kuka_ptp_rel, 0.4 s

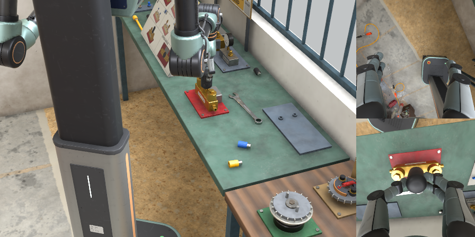R joints -9 2 105 3 -95 -28, 365 -248 125, 0 0 -100, 87 49 0, 31, tips 0 -24 144, 12 24 146, -12 25 146. L joints -25 5 129 0 -89 92, 331 270 195, 25 8 -97, -1 -100 -8, 126, tips 0 75 145, 12 -74 147, -12 -74 147. Torso joints 931. Base. Camera -1138 -524 1043, 78 20 -59, 24 -97 -1

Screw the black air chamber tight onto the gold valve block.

R: PTP_REL {A1 0.19, A2 0.01, A3 -0.20, A4 -0.09, A5 -0.25, A6 47.43}
R: GRIP(16.7)
R: SET_thumb({thumb_x 0.0, thumb_y -1.1, thumb_z 1.0})
R: SET_middle({middle_x 0.0, middle_y 0.9, middle_z 1.1})
L: PTP_REL {A1 -0.03, A2 -0.12, A3 0.05, A4 -0.11, A5 -0.01, A6 -0.08}
